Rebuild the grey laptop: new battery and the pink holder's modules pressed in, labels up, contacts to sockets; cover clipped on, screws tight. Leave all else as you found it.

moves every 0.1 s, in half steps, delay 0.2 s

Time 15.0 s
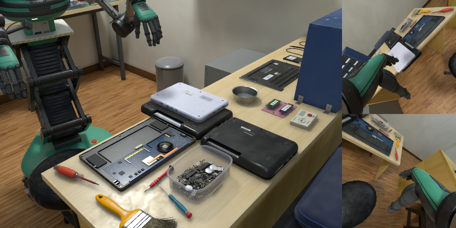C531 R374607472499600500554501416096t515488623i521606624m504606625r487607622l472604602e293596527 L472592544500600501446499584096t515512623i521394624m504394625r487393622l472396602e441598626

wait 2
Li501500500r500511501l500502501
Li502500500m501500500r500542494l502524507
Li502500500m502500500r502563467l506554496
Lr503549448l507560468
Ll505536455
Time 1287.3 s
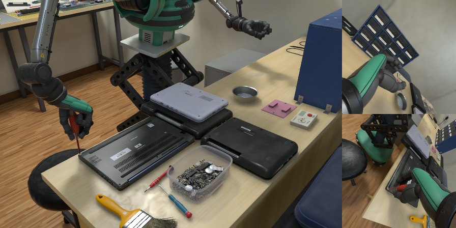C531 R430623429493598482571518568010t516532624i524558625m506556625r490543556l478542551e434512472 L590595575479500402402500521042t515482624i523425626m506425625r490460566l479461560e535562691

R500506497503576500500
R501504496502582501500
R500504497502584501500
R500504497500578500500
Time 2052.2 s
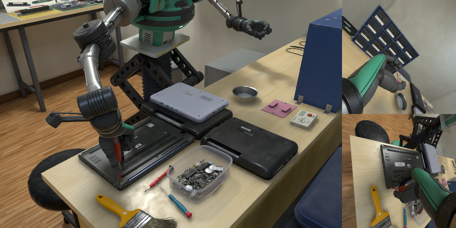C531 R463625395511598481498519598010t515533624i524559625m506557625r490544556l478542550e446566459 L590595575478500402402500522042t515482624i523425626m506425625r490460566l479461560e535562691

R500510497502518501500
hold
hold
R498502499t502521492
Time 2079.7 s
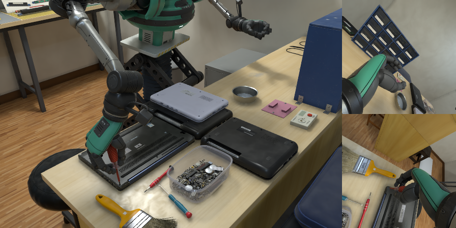C531 R462625395515596522418525448009t516532624i524558625m506556624r490544556l478542550e433536463 L590595575479500402402500521042t515482624i523425626m506425625r490460566l479461560e535562691

R500512503502530501500
R499512502503522500500
hold
R502512501500502500500
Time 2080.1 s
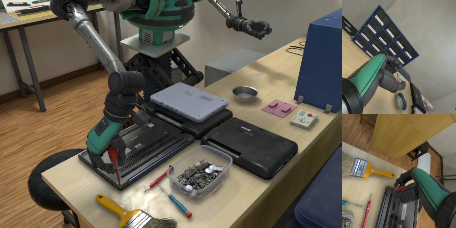C531 R462625395517596520413524458009t516532624i524558625m506556624r490544556l478542550e433538463 L590595575479500402402500521042t515482624i523425626m506425625r490460566l479461560e535562691

hold
hold
R500512503503516500500
R500512503503530500500
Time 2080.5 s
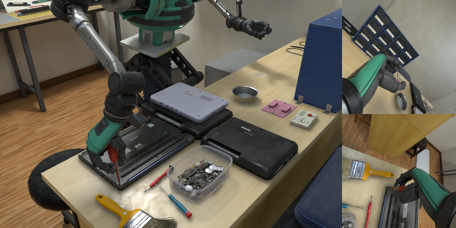C531 R462625395518596519411524461009t516532624i524558625m506556624r490544556l478542550e433539463 L590595575478500402402500522042t515482624i523425626m506425625r490460566l479461560e535562691

R500512503502524501500
hold
hold
hold
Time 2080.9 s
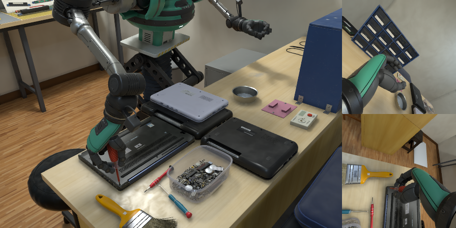C531 R462625395521596517407524474009t516532624i524558625m506556624r490544556l478542550e433542462 L590595575479500402402500521042t515482624i523425626m506425625r490460566l479461560e535562691

R500512500501516498500
R500512503501530498500
R500512503502522501500
R502512501502508501500
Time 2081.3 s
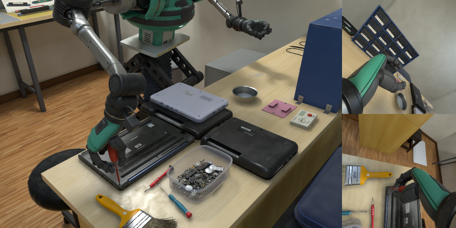C531 R462625396521596516405525478009t516532624i524558625m506556624r490544556l478542550e433543462 L590595575479500402402500521042t515482624i523425626m506425625r490460566l479461560e535562691

hold
hold
R500512503501516498500
R500512503501530498500
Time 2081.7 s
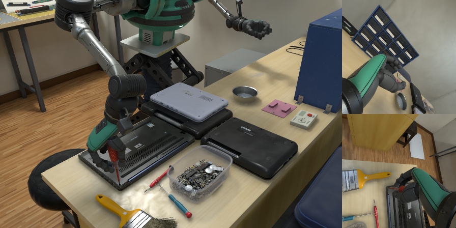C531 R462625396523596513404524488009t516532624i524558625m506556624r490544556l478542550e434545462 L590595575479500402402500521042t515482624i523425626m506425625r490460566l479461560e535562691

R502512501502524501500
R502512501
hold
hold
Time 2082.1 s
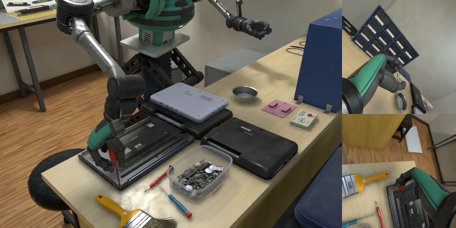C531 R462625396525596510403525502009t516532624i524558625m506556624r490544556l478542550e434548461 L590595575479500402402500521042t515482624i523425626m506425625r490460566l479461560e535562691

R502512501501516498500
R500512503501530498500
R502512501503524500500
R502512501
